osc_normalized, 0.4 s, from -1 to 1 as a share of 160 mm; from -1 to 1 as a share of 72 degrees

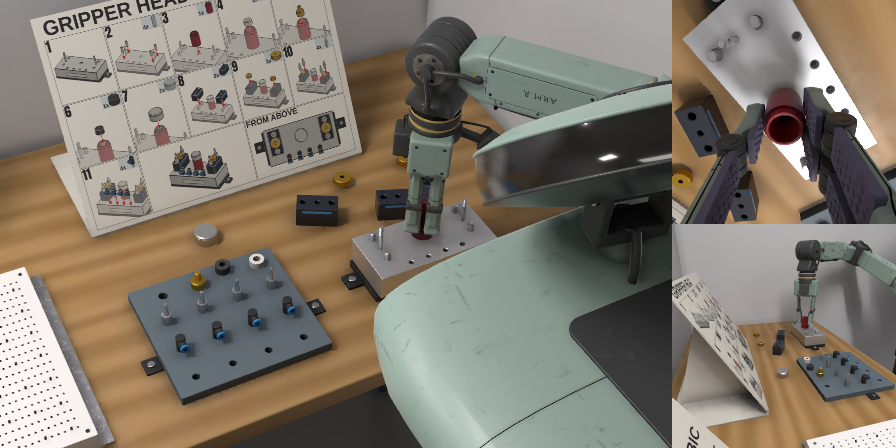R 620 -147 87, 0 0 -100, -81 59 0, 28. Base. Camera -271 483 1070, 64 -36 -68, -47 -88 3

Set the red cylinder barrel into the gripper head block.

[0.002, -0.002, -0.001, 0.000, 0.000, 0.000, 0.36, 0.000, 0.000, 0.000]
